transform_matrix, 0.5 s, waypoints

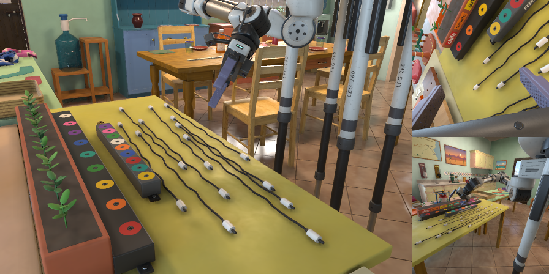R 667 190 219, 67 28 -69, -31 -73 -60, 110. Base. Camera 1079 862 434, -46 -80 -38, -87 49 1
matrix: 0.672 -0.314 0.671 0.667 -0.621 -0.733 0.279 0.190 0.404 -0.604 -0.687 0.219; gripper: 0.110
base: 0.000 0.000 0.000

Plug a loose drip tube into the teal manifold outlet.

matrix: 0.615 -0.635 0.467 0.718 -0.787 -0.524 0.324 0.201 0.039 -0.567 -0.823 0.172; gripper: 0.070
